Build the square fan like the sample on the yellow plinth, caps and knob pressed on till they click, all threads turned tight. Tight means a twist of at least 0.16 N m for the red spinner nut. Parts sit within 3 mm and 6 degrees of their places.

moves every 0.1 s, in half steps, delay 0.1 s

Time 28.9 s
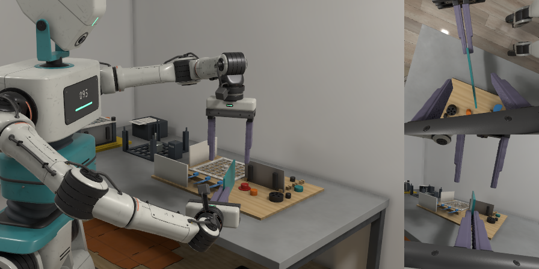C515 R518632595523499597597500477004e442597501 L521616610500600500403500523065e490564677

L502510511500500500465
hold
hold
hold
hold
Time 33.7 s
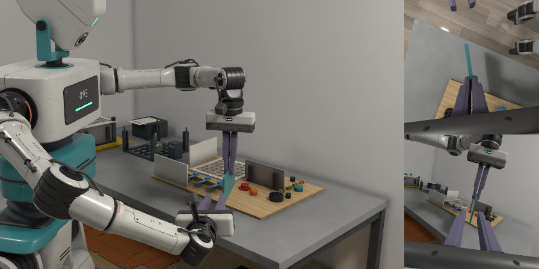C515 R510626575517499599597482483026e435591491 L522625611501600501403500524004e490568678

R470448517489480449500e505468495
R464444520488478441500e507464495
R458438521490474433500e503460494
R450438517491470425500e507458497
R444438516490466419500e505454497
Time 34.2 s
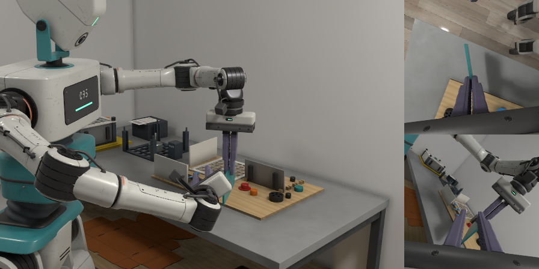C515 R500610581495506600571430507026e436581490 L522625611501600501403500524004e490568678

R439442513491462415500e501452496
R433446508492458411500e499450496
R430452503495454408500e498448498
R429458497497448404500e496444499
R431466489497444404500e490440498
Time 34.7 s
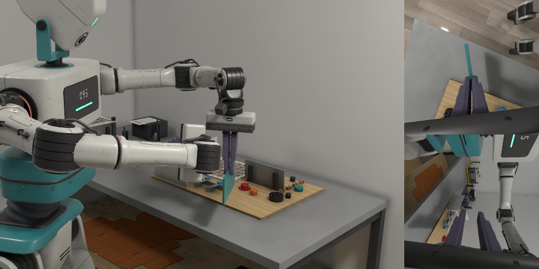C515 R481596582469529591484405525026e435566489 L521625611501600501403500524004e490568678

R434470482497440406500e484440497
R438478474496436410500e484444499
R443484469496432412500e482446501
R452486463495428418500e479444502
R459488458492428423500e477448502
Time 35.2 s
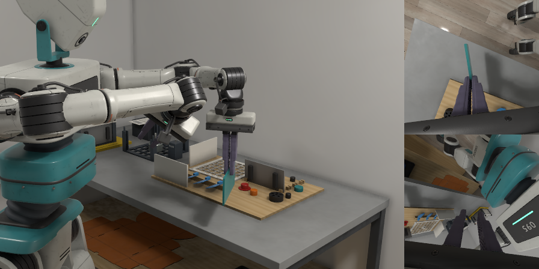C515 R465590575461565565411455492026e430550488 L521625611500600501403500524004e490568678

R468490455491428429500e475452502
R474490453487428437500e475456504
R480488452484428442500e475456506
R486488453483432450500e475462504
R490486453481436458500e475466504
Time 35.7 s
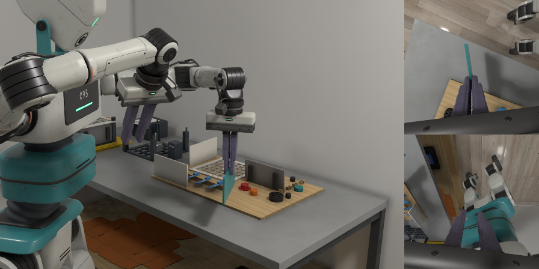C515 R458587562476592532425503434026e422538488 L522625611501600501403500524004e490568678

R494484456480442464500e475470504
R497484461481448468500e475474504
R500484465482456474500e479478502
R500484469483462481500e483480503
R501486474484470485500e485484503
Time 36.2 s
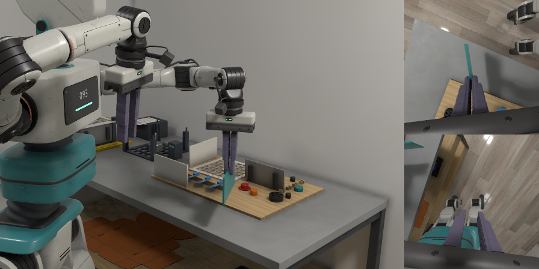C515 R458583551494600507464505407026e416531489 L522625611501600501403500524004e490568678

R501490482488478488500e487490502
R500492488491484492500e491492502
R499496494494492497500
R500498498
R502500500500500500500
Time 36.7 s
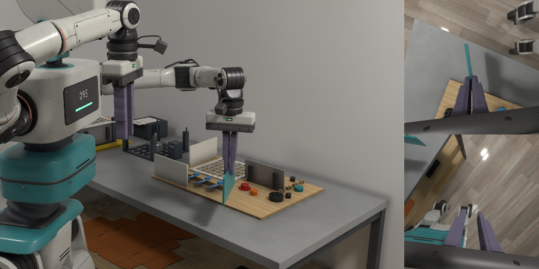C515 R458581548500600500477500403026e414530490 L521625611501600501403500524004e490568678

hold
R500500500
L500496500
L500486500
L499474504500498500500
L494464519500490500500
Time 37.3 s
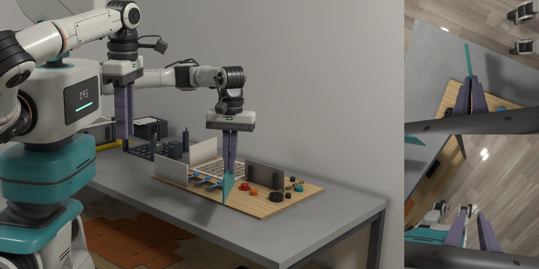C515 R458581548500600500477500403026e414530490 L521623611501600501403500523004e490567678

L487462540500480500500
L475468573500464500500
L467476602500450500500
L462482617500444502500
L460488621500442502500
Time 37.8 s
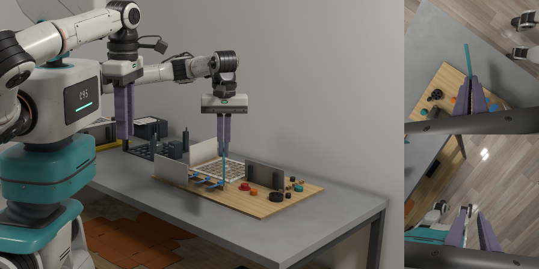C515 R458581548500600500477500403026e414530489 L516615630501600500400501492004e484565699

L460492621502440502500
L460494621502440502500
L460496621500440502500
L460498621500440502500
L459498623502442502500
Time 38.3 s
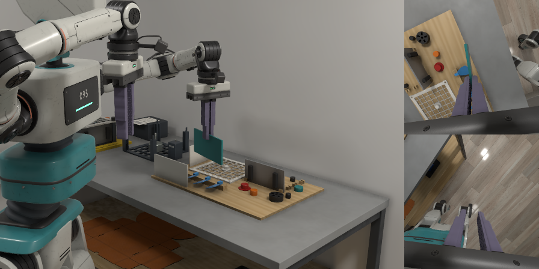C515 R458581548500600500477500403026e414530489 L505613663501600500421500439004e463567726

L460498621502442502500
L460500619502440502500
L462502621502440500500
L462502621502442500500
L460502621500442500500
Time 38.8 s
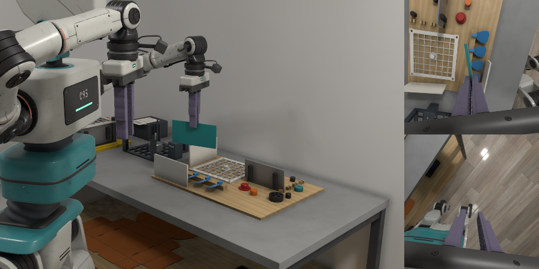C515 R458581548500600500477500403026e414530489 L494613696500600500466500406004e435570740

L460504619500442500500
Re502500500 L462504619502442500500e419514510
L462506619502442500500e428506505
Re500496500 L462508619502442500500e427480501
L460508619502442500500e430456495
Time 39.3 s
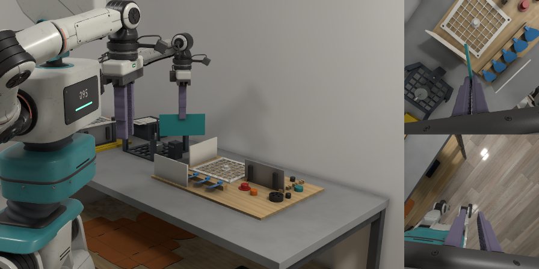C515 R458581548500600500477500403026e414529489 L483614729500600499522499402004e411570743

L462508619502442500500e445454492
L465510614502444500500e461472493
L469512600502450498500e474490495
L479514571502464498500e484496497
L486514542502480500500e494500499
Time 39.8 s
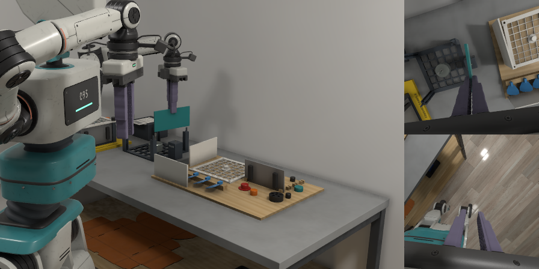C515 R458581548500600500477500403026e414530490 L473617759500600500567499426004e401564742

L495508517e498502500
L499504504500498500500
hold
hold
L503510496
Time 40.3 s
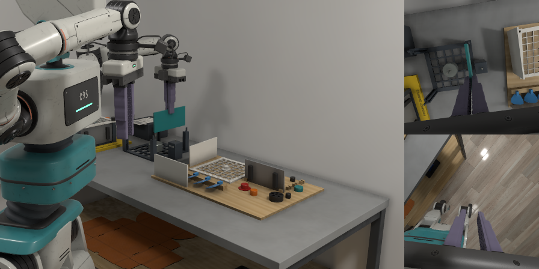C515 R458581548500600500477500403026e414530490 L472619763500600500572500430004e401564742

L503520494
L501524496
L500524498
L500518500
L500512500
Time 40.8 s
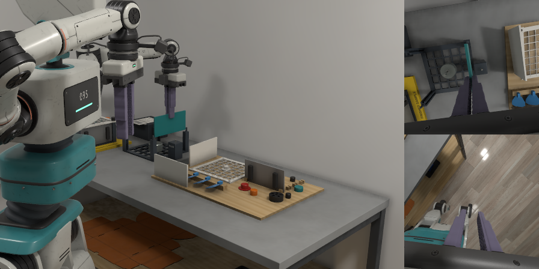C515 R458581548500600500477500403026e414530490 L472624762500600500571500430004e400564742

hold
L500502500
hold
hold
L500514500
L500532500
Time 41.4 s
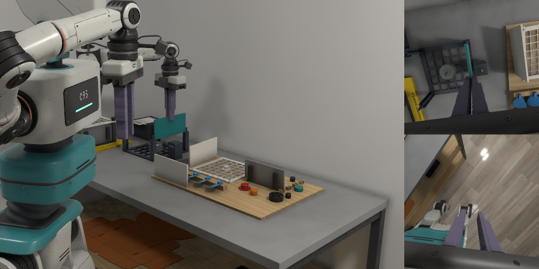C515 R458581548500600500477500403026e414530490 L472626762500600500571500430004e400564742

L500548500
L500560500e502512502
L500562500
L500556500
L500540500
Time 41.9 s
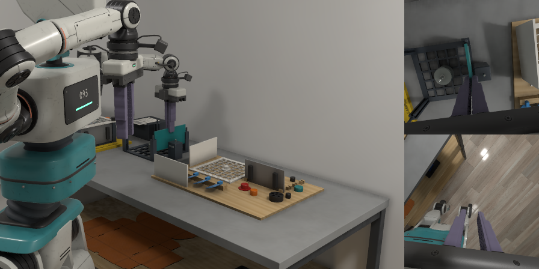C515 R458581548500600500477500403026e414529489 L472641763500600500572500430004e401566742

L500522500
L500510500
hold
R500500500
hold
hold
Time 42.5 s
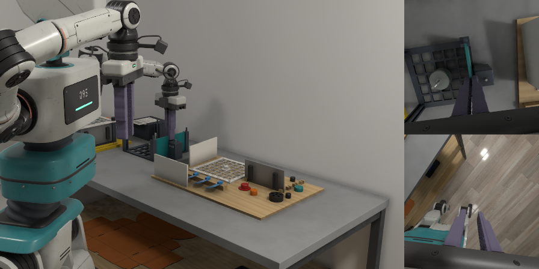C515 R458581548500600500477500403026e414529489 L472645763500600500571500430004e401566742

L500500500500502500516
hold
L500500500500500500500
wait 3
L500494500
L500480500
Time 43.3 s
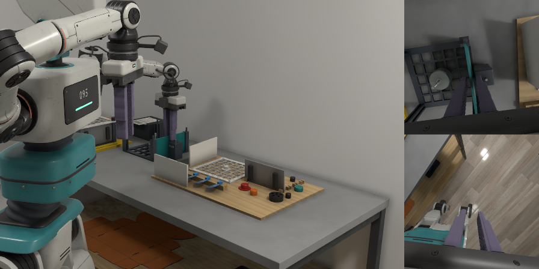C515 R458581548500600500477500403026e414529489 L472645762500600500571500430020e401566742

L500464500
L500450500
L516448489500498500503
L542462473500496500500e531510506
L569480456500494500506
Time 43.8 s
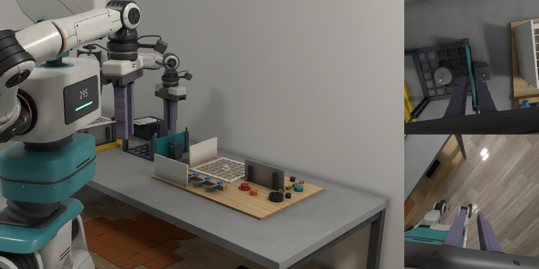C515 R458581548500600500477500403026e414529489 L475634761500600500572500431020e403566742

L592494442500492500500
L601504435500492500503
L599512435500492500500
L581518446500492500500
L553518465500494498500
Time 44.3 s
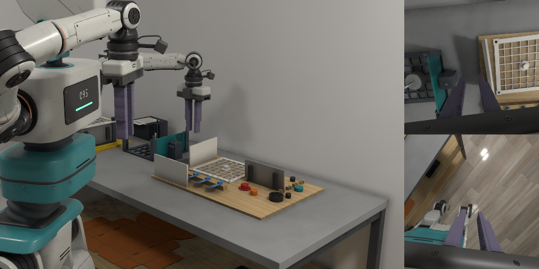C515 R458581548500600500477500403026e414529489 L500634744500600500577500436029e427569742

L528512483
L509506494
hold
hold
hold
